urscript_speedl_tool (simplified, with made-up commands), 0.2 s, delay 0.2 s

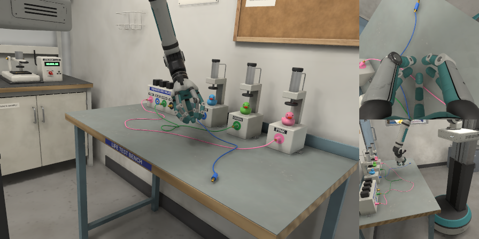R 63 246 922, 32 78 -53, -41 62 67, 31, tips 0 -23 146, 21 -7 146, 14 19 147, -13 19 147, -22 -7 146. Base. Camera 358, 2 27 96, 100 -7 0

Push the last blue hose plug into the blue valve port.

speedl(in_tool([-0.021, -0.167, 0.176, -0.05, 0.58, 0.77]), a=5)
rq_move(205)
set_thumb([0.000, 0.000, 0.000])
set_index([0.000, 0.000, 0.000])
set_middle([0.000, 0.000, 0.000])
set_ring([0.000, 0.000, 0.000])
set_little([0.000, 0.000, 0.000])
set_base([0.000, 0.000, 0.00])
